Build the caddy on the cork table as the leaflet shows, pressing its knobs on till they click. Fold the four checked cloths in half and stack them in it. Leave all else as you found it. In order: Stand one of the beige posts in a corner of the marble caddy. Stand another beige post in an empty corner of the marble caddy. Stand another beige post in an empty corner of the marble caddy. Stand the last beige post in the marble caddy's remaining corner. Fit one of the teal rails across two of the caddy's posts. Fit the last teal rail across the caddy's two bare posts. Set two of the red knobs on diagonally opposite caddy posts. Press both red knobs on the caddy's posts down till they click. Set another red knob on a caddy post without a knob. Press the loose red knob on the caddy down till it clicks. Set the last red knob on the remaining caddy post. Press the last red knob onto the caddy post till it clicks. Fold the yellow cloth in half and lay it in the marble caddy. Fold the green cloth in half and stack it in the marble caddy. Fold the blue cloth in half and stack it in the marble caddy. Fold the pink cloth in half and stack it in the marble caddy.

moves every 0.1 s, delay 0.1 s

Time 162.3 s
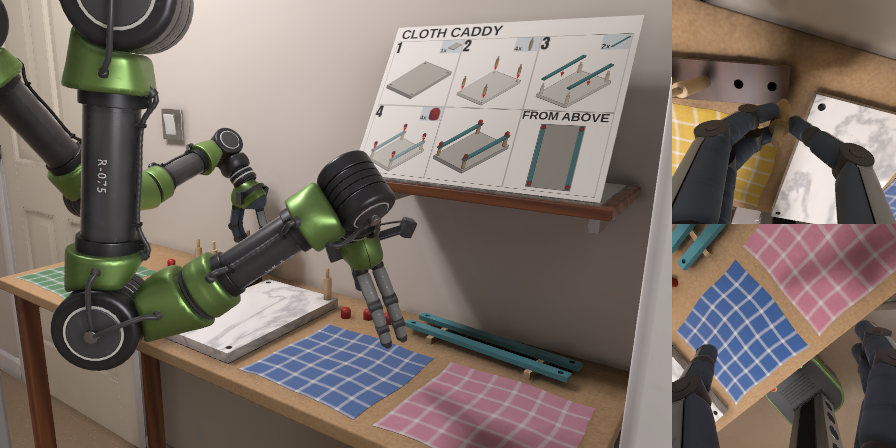C514 R514584447525594524526517405126t500425646i512574647m488574647e428574412 L449599584498600503588503453005t500511644i512487646m488491646e385558522

L525504479501501500500
L518507484501501500500
L510506490
hold
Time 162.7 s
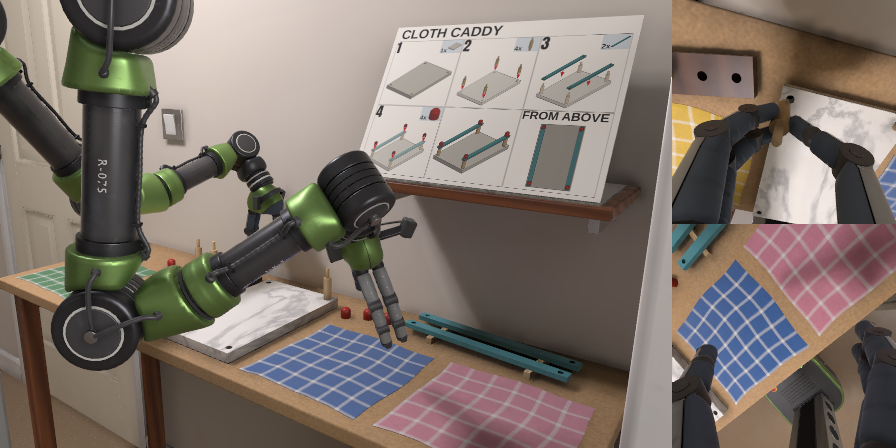C514 R514584447525594524527517405126t500425646i512574647m488574647e428574412 L459600577498600505588504452005t500511644i512487646m488491646e388558518

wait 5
Lt500479489i500522489
hold
hold
L499503499500500501500
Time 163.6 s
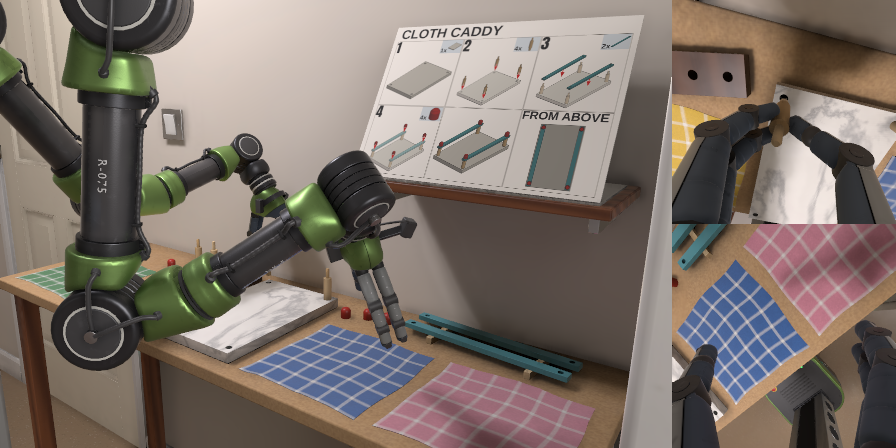C514 R514584447525594524527517405126t500425646i512574647m488574647e428574412 L460601575498600505587504452005t500511644i512487646m488491646e389558518

L499507499500500502500
L499510499
L499510500
L499508500
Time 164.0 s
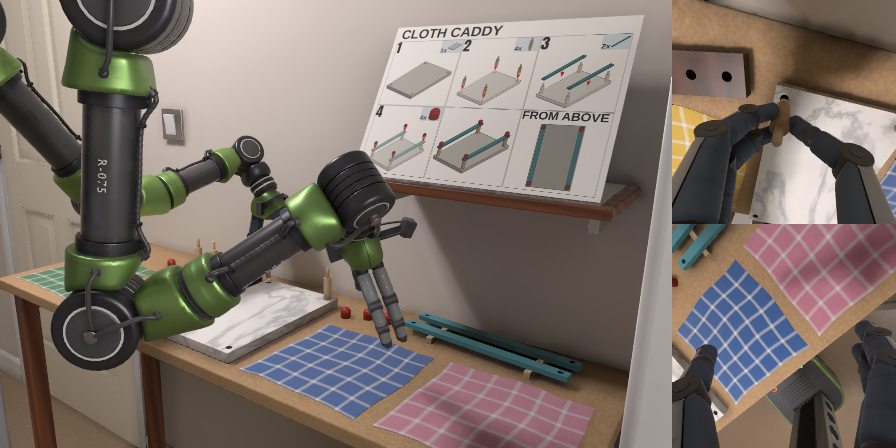C514 R514584447525594524527517405126t500425646i512574647m488574647e428574412 L460603575496600505587506452005t500511644i512487646m488491646e389558518

L499507500
L499506499
L499506499
L499506499
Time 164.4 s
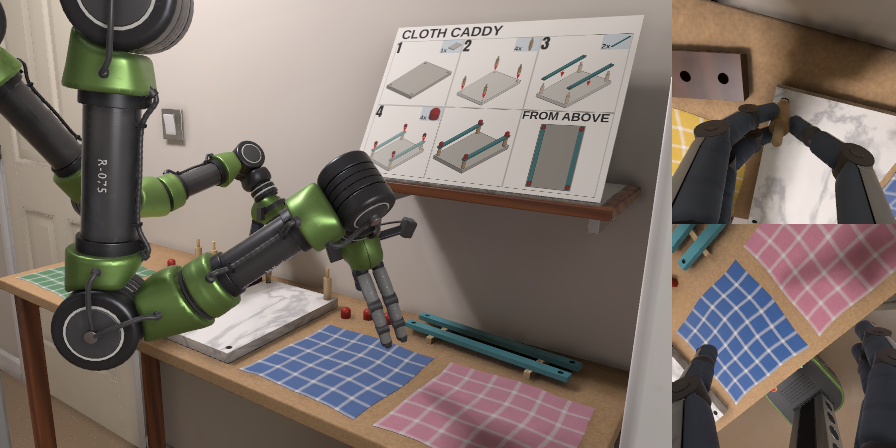C514 R514584447525594524527517405126t500425646i512574647m488574647e428574412 L460606576496600505587506452005t500511644i512487646m488491646e389558517

L499506499
L499506500
L499506500
L499506500
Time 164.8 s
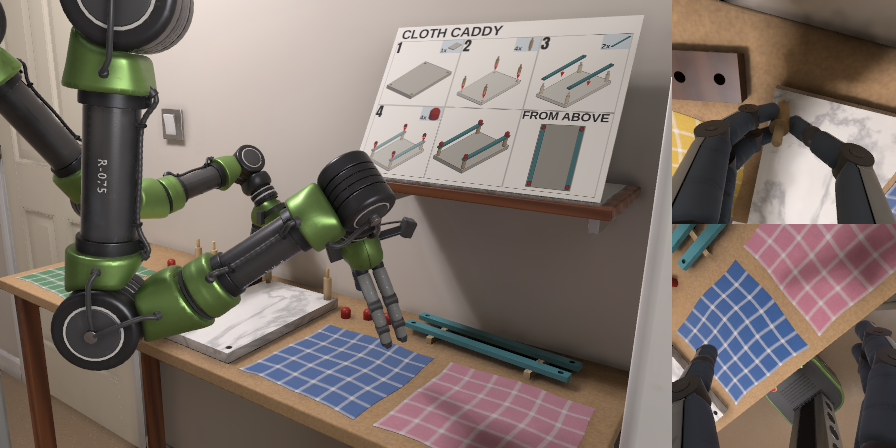C514 R514584447525594524527517405126t500425646i512574647m488574647e428574412 L460608575496600505587506452005t500511644i512487646m488491646e389558517

L499507499
L499507499
L499506499
hold
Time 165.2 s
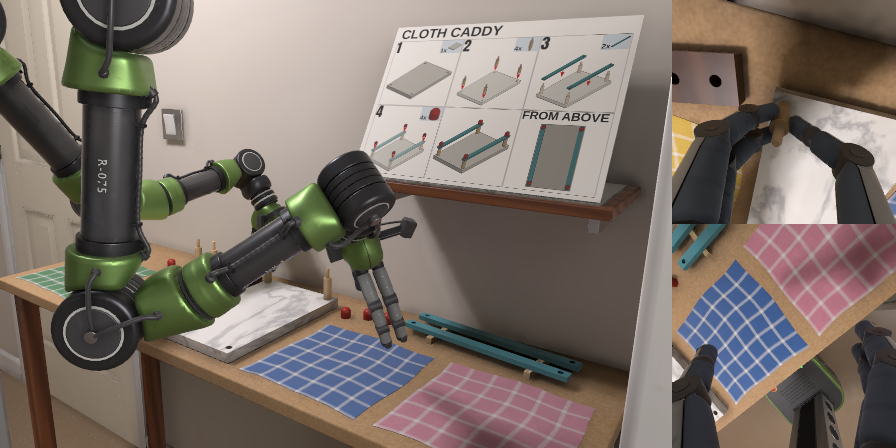C514 R514584447525594524527517405126t500425646i512574647m488574647e428574412 L460611575496600505587506452005t500511644i512487646m488491646e389558517

hold
hold
L499502500t500484493i500517492m500514494
L499501500t500494498i500506498m500505498
Lt500501500i500499500m500499500
